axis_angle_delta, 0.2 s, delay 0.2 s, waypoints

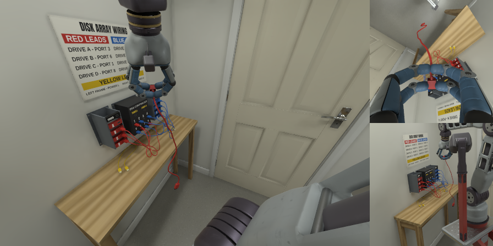R 607 -34 1297, 31 -15 -94, 44 90 1, 0, tips 19 -7 130, 18 5 131, -18 14 130, -18 -13 130. Base. Camera 276 132 1414, 65 -56 -51, -65 -76 0

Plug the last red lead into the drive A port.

position: 1.7 4.7 0.3; rotation: 0.00 0.00 -1.00 8.3; thumb: 0.0 1.7 -1.3; index: 0.0 -2.6 -2.2; middle: 0.0 -2.6 -1.9; ring: 0.0 2.6 -1.8
base: 0.0 0.0 0.0
